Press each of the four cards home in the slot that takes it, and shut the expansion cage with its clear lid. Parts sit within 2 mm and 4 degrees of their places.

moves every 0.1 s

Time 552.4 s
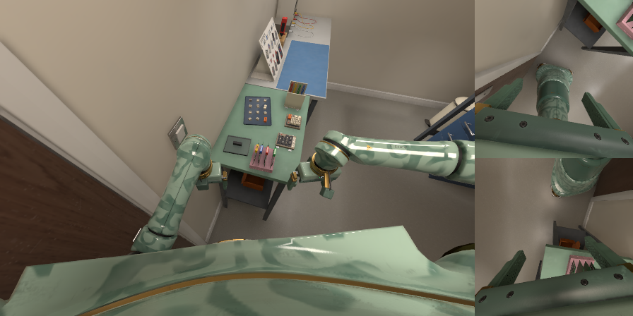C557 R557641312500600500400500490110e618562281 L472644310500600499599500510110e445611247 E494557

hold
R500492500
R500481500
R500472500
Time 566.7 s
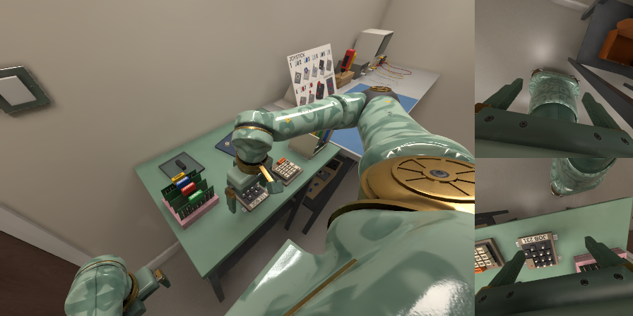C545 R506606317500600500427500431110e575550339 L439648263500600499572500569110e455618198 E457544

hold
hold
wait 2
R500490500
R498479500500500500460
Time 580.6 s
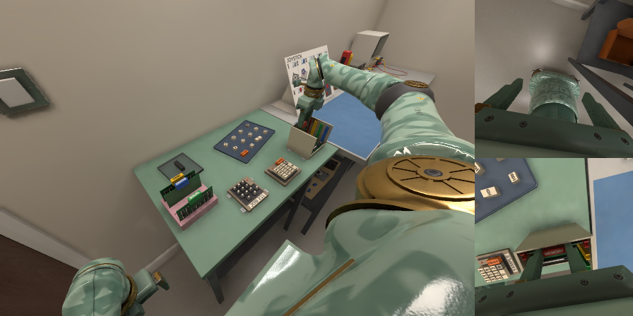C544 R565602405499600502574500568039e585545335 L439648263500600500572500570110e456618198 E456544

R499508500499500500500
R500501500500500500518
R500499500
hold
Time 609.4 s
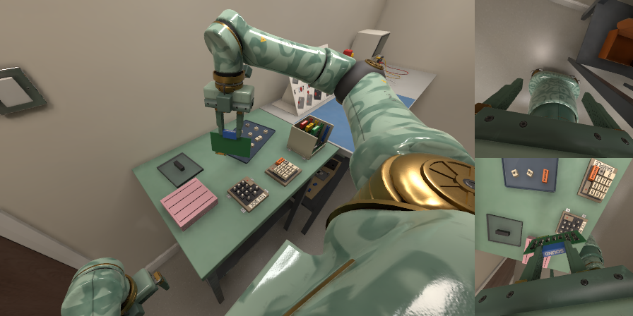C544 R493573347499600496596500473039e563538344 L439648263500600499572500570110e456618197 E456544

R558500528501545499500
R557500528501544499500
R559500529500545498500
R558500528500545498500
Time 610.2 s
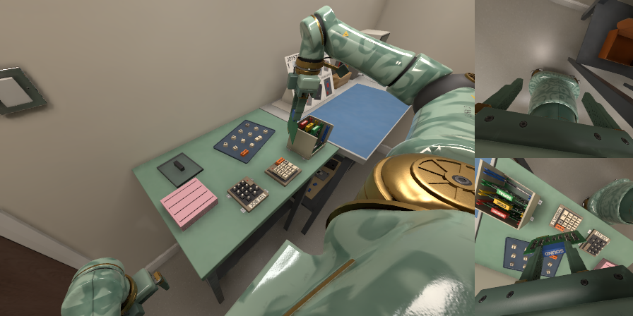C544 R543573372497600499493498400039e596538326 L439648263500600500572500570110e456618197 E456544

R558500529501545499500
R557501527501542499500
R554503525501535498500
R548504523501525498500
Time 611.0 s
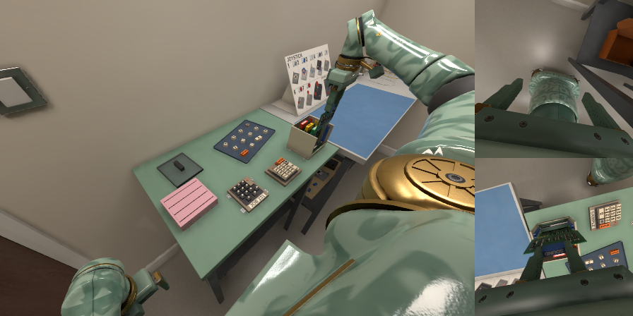C544 R579576389498600500426499433039e600538322 L439648263500600499572500570110e456618197 E456544

R500500500
hold
hold
hold
R500505499
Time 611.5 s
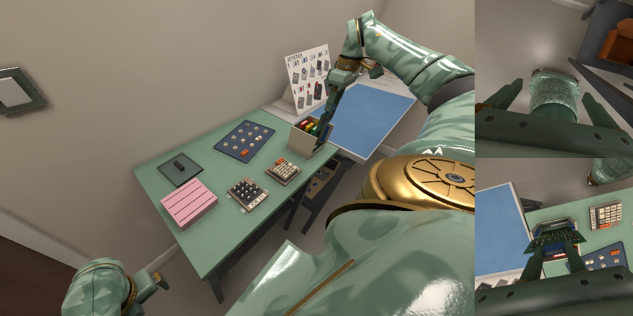C544 R579576389499600500426499433039e600538322 L439648263500600499572500570110e456618197 E456544

R501511499
R501513499
R500513499
R500512499
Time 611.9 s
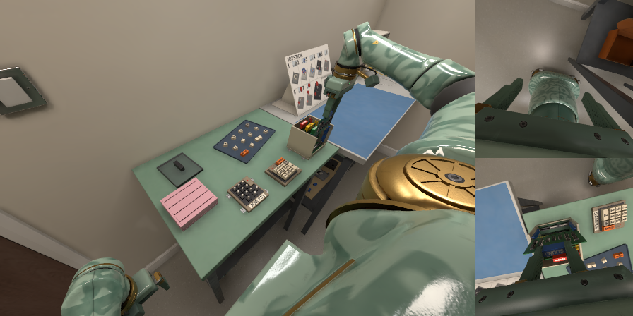C544 R579583389499600500426499433039e601538321 L439648263500600499572500570110e456618197 E456544

R500512499
R500513500
R500514500e502505500
R500519499
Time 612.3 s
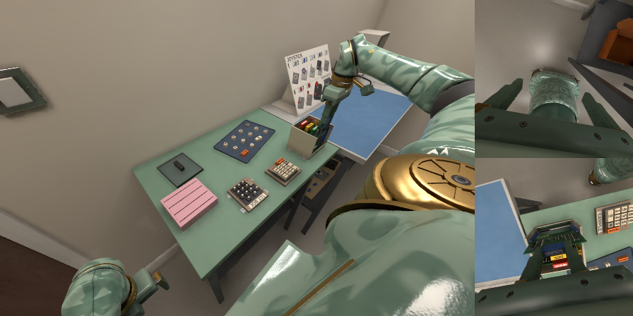C544 R579588389499600500426499433039e601539320 L439648263500600499572500570110e456618197 E456544

R500523499
R500525499500500501500
R499524499
R499518499
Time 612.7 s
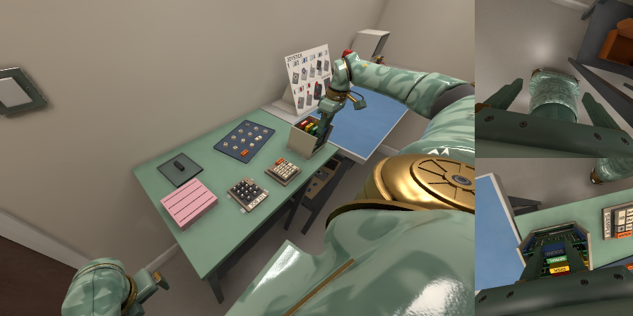C544 R579600389498600500426499433039e601540320 L439648263500600499572500570110e456618197 E456544

R499513499
R499510499
R499510499
R500512499500500500500
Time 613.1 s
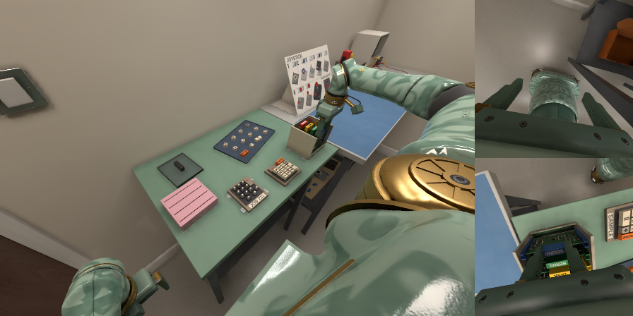C544 R579603390498600501426499433039e601541321 L439648263500600500572500570110e456618198 E456544

R500516499
hold
R499515498
hold
hold
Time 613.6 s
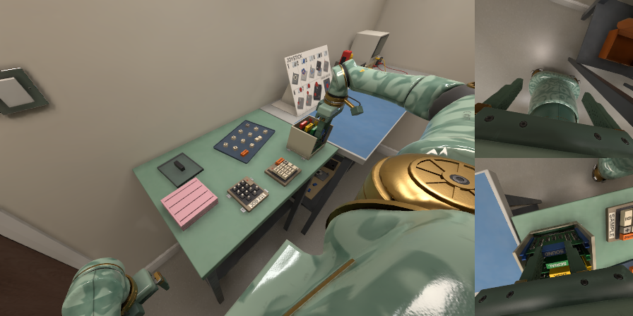C544 R579603390498600502426500433039e601541321 L439648263500600500572500570110e456618198 E456544

R500507499499500500500
R500501499500500500518
R500499500
hold
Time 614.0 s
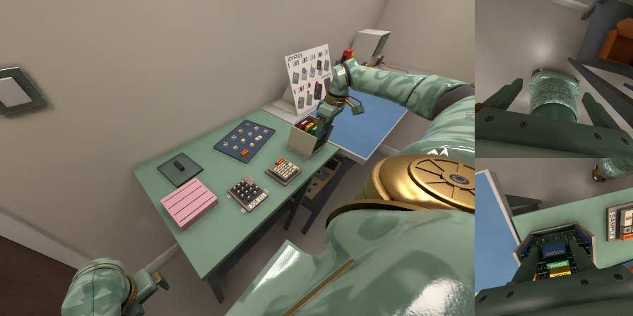C544 R579603389498600502426500433057e602540319 L439648262500600499572500570110e456618197 E456544

hold
hold
hold
R500489499
R498479499500500500513
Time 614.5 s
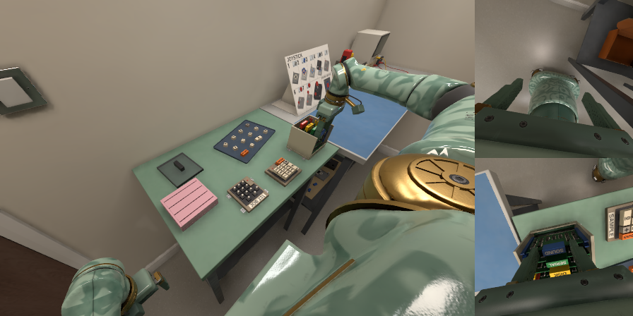C544 R579601389498600502426500433057e602540319 L439648263500600499572500570110e456618197 E456544

R487478497500498500500
R474481494500496500500
R457486492500490500500
R445492490499483500500
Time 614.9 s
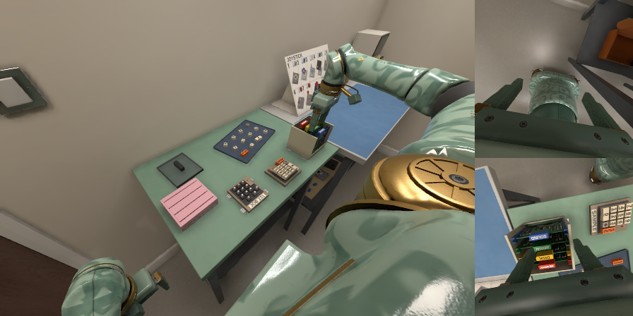C544 R568593387498600502432500427070e601539321 L439648263500600499572500570110e456618197 E456544

R439496488499479500500
R438498487499478500500
R437499487499478500500
R437500488500477500500
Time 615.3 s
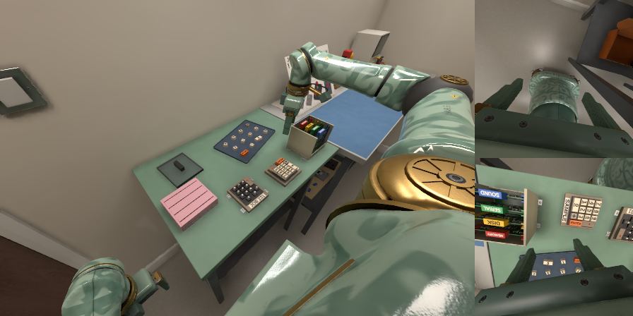C544 R540591382499600501459500409070e591541330 L439648263500600499572500570110e456618197 E456544

R437500488500477501500e469501523
R437500487499478501500e465499522
R437500488499478500500
R437501488500477500500
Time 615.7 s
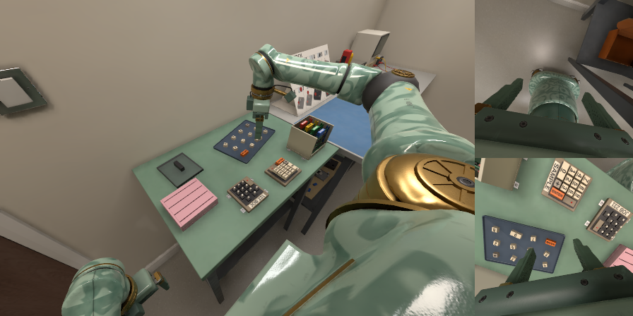C544 R512592376499600500493500400070e575541340 L439648263500600499572500570110e455618197 E456544

R437500487500477500500
R438499487500478500500
R438500488500478501500
R438501488500478501500
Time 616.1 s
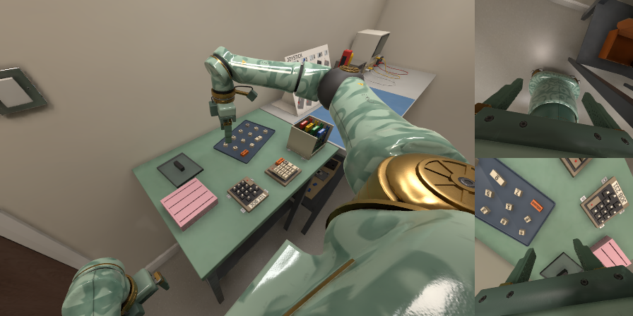C544 R484592371500600499528499404070e552542346 L439648263500600499572500570110e456618197 E456544

R438502488500478500500
R438505488501477500500
R441513488501477501500
R445522489500478501500
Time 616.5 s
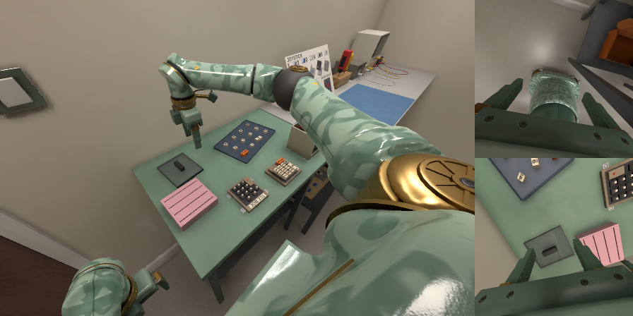C544 R457595365500600499560499420070e526542345 L439648263500600499572500570110e456618197 E456544

R457532492500483501500
R471539495501488501500
R486535498501493501500
R495525500
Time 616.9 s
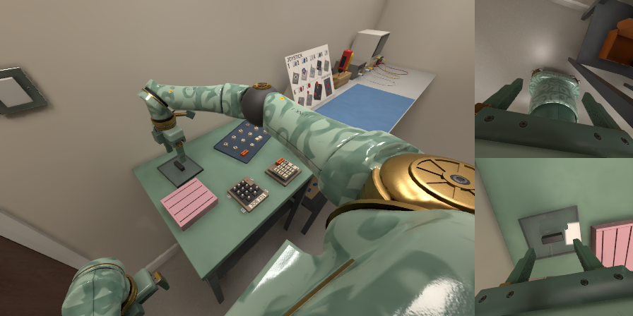C544 R443608362500600499574499433070e511549340 L439648263500600499572500570110e456618197 E456544

R500513501
R501504500
hold
hold
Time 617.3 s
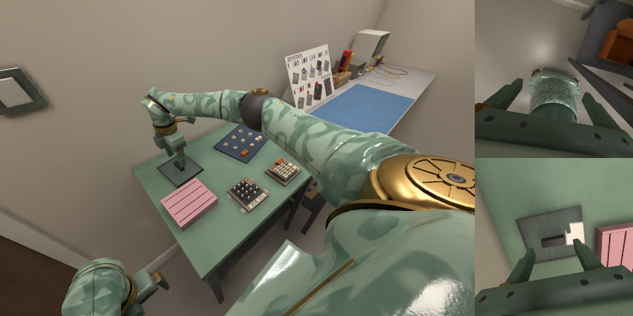C544 R442613363500600500575500434070e511551340 L439648263500600499572500570110e456618197 E456544

hold
hold
R500510500
R500520501500501500493
R500522500
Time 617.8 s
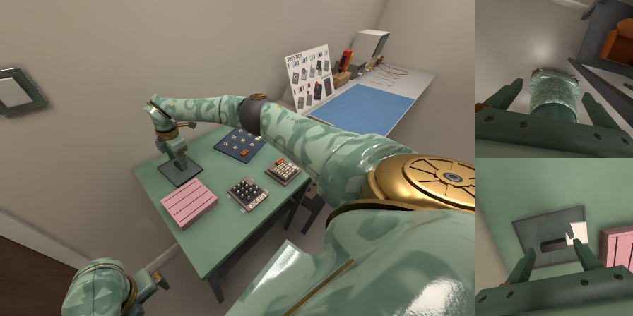C544 R442617363500600500575500433070e510554339 L439648263500600499572500570110e455618197 E456544

R500517500500501500500
R501510499
hold
hold
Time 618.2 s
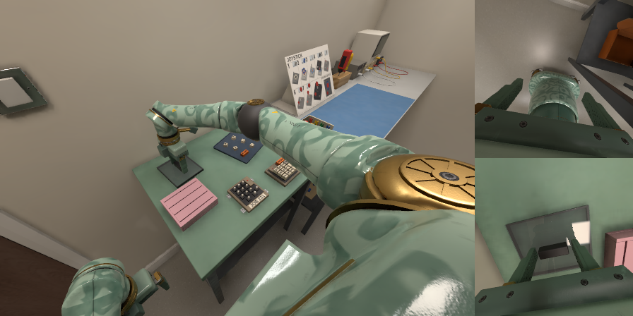C544 R442622363500600500574500433063e509557338 L439648263500600499572500570110e456618197 E456544

R500499500501500500460
R500499500500500500460
R500499500500500500490
R500499500500500500490
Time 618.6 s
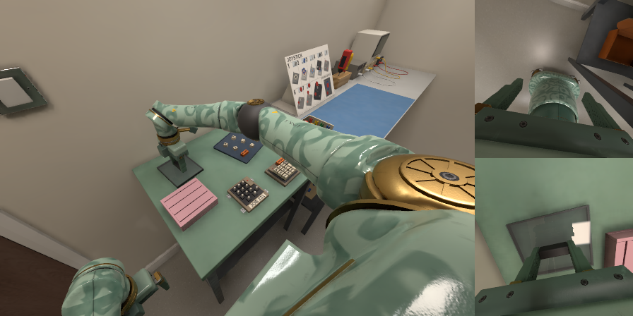C544 R442622363500600500574500433049e509557338 L439648263500600499572500570110e456618197 E456544

R500499499500500500490
hold
hold
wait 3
R500489500
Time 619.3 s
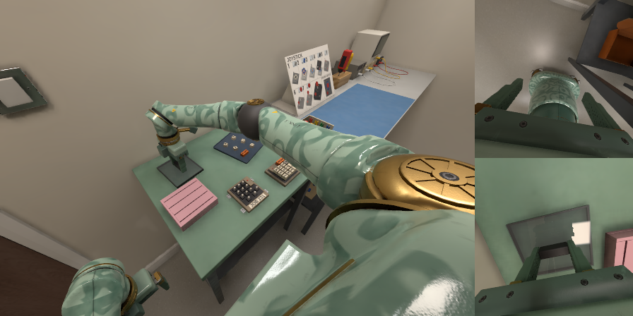C544 R442622363500600500574500433049e509557338 L439648263500600499572500570110e456618197 E456544

R500476500
R501461501
R505451501500498500500
R516448504500492500500
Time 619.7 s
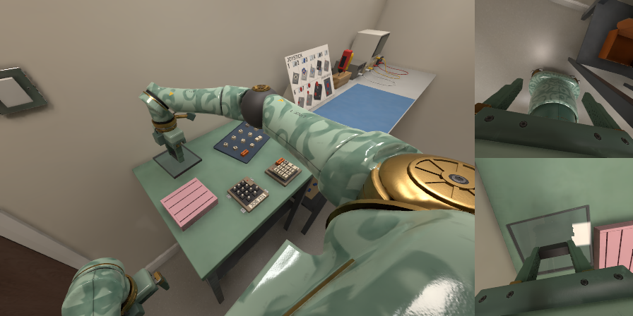C544 R443607363500600500575500434049e512548340 L439648263500600499572500570110e456618197 E456544

R529452508500486499500
R543463511499483499500
R554475514499481500500
R559486515500480500500
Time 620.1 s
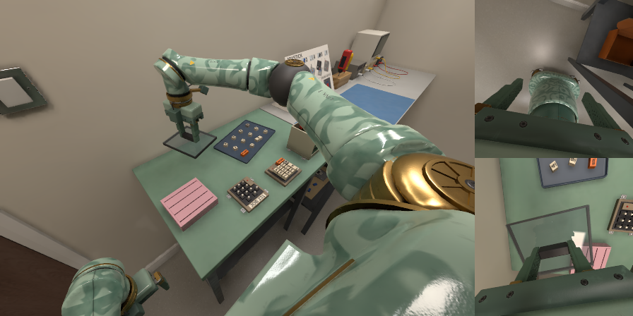C544 R460590368499600500589501454049e530538346 L439648263501600499572500570110e456618197 E456544

R561493515500479499500
R562497515500479499500
R562499515500480500500
R562499515499480500500
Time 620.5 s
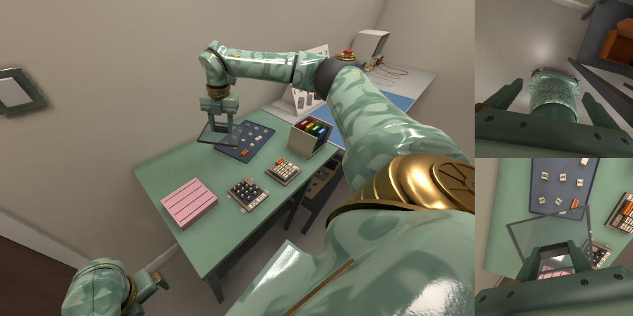C544 R487589375499600501599501484049e555536346 L439648263501600499572500570110e456618197 E456544

R562499515499479499500
R562500516500479499500
R562500516500480499500
R562499515500480499500
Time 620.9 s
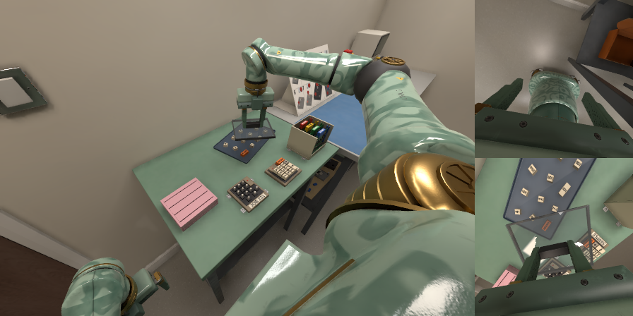C544 R514589382499600500599501515049e574536340 L439648263500600499572500570110e455618197 E456544

R562499515500480500500
R562499516500480500500
R561499515500480499500
R561500515500479499500
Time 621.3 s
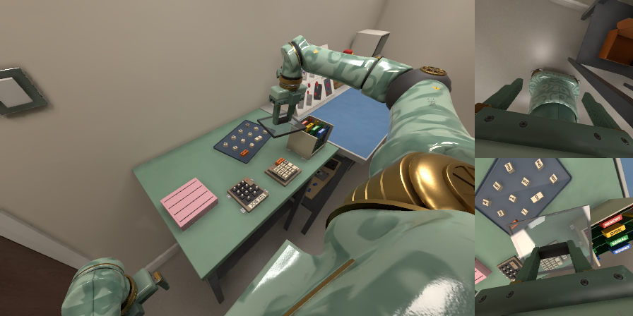C544 R541589389498600500589501545049e588539332 L439648263500600499572500570110e455618197 E456544

R560500515500480499500
R558501515500484499500
R550503512500489500500
R536505509501494499500
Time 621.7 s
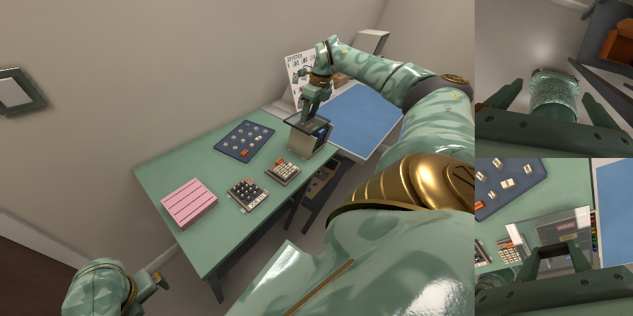C544 R566590395498600499576502565049e593540328 L439648263500600499572500570110e455618197 E456544

R522506506501497499500
R510503503
hold
R500499499
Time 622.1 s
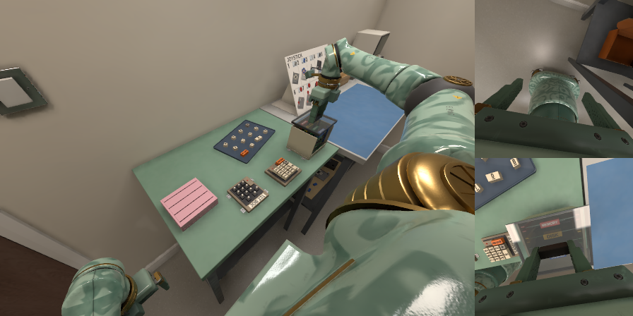C544 R572592397499600500574501567049e594541327 L439648263500600499572500570110e455618197 E456544

hold
R500500500
R500503500
R500506500
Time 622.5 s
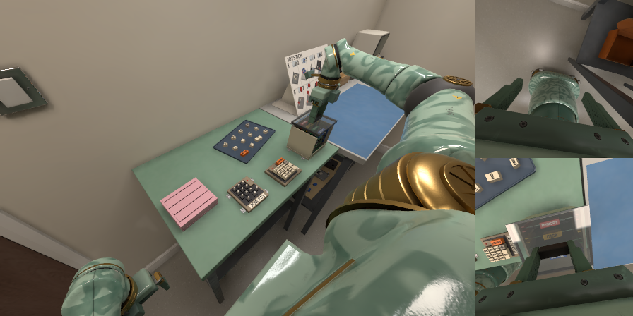C544 R572592397499600500574501567049e594541327 L439648263500600499572500570110e455618197 E456544

R500507500501500499500
R499507500
R500507500
R500507499
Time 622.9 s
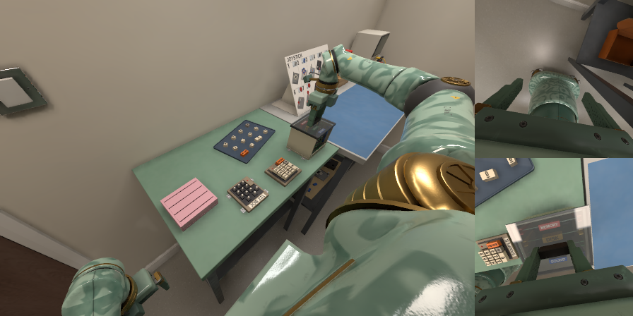C544 R572596397500600501574500567049e594541327 L439648263500600499572500570110e455618197 E456544

R500508499
R500508500
R500511500
R500514500
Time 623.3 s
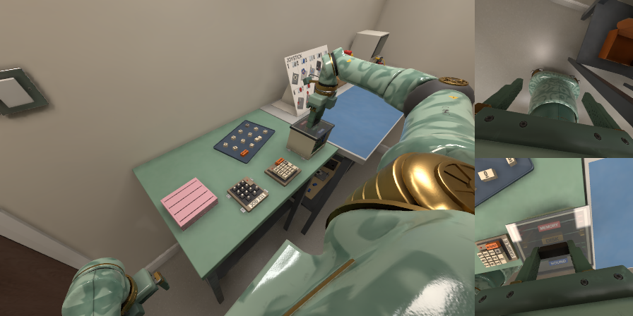C544 R572597398499600501574500567049e594541328 L439648263500600500572500570110e455618198 E456544

R500514500
hold
hold
R500506499500500500500
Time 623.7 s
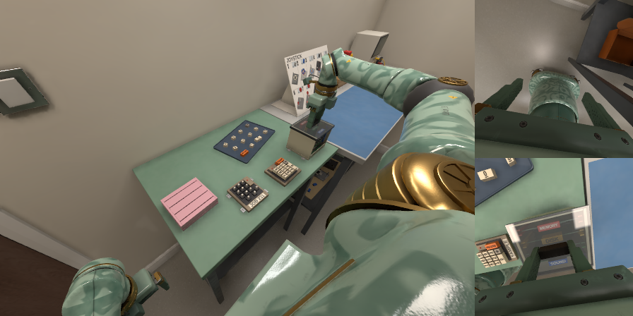C544 R572597398499600501574500567049e594541329 L439648263500600500572500570110e455618198 E456544

R500500500500500500518
R500499500
hold
hold
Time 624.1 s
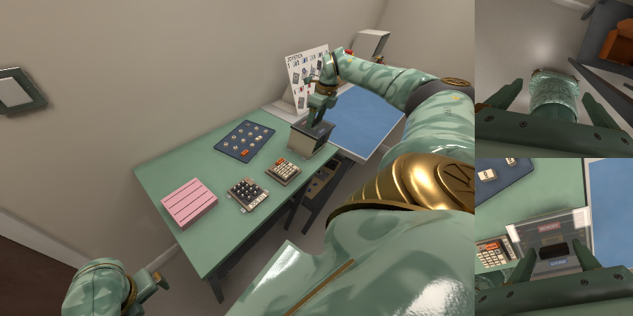C544 R572597397499600501574500567067e594541327 L439648263500600500572500570110e456618197 E456544

R500497499
R500490499
R500481500500500500540
R500470500500500500540
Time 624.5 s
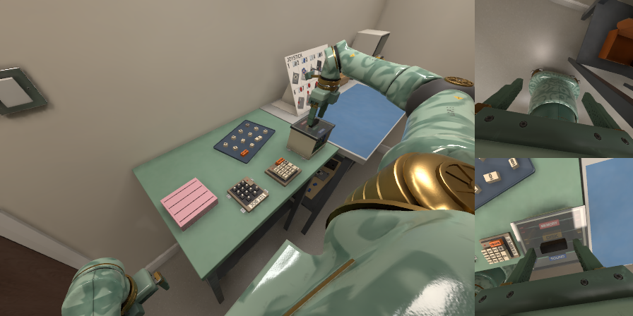C544 R572591397499600501574500567084e594541327 L439648263500600499572500570110e456618197 E456544

R500460500500500500540
R500457499500500500510
R500459499
R500468500499500499500
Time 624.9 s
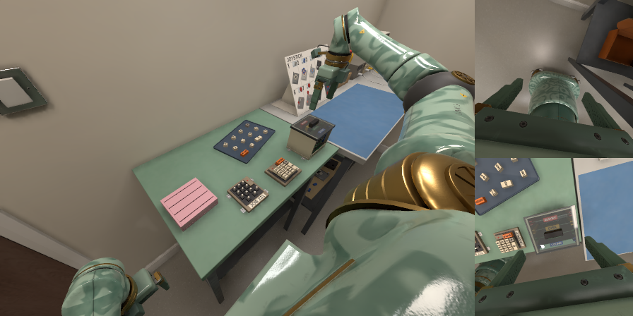C544 R572573397498600502574500567110e593539328 L439648263500600499572500570110e455618197 E456544

R500479500
R500490500
hold
hold
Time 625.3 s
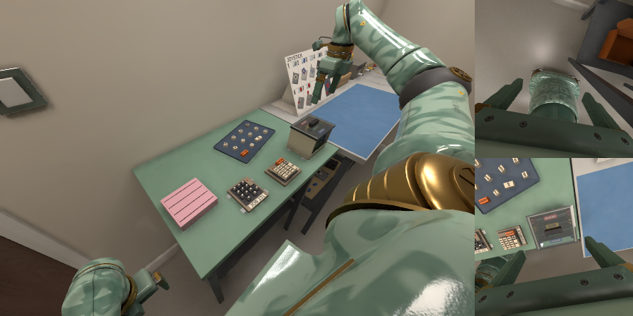C544 R572569397499600501574500567110e591537330 L439648263500600499572500570110e455618197 E456544

hold
hold
hold
hold
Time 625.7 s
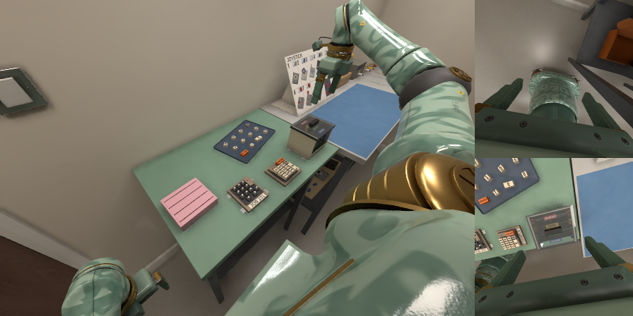C544 R572570397499600501574500567110e591537330 L439648263500600499572500570110e455618197 E456544

hold
hold
hold
hold
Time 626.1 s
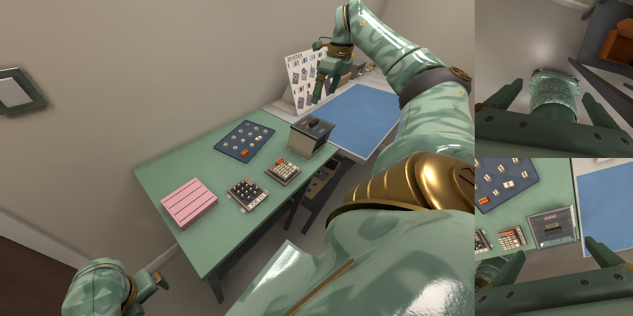C544 R572570397499600501574500567110e591537330 L439648263500600499572500570110e455618197 E456544

done
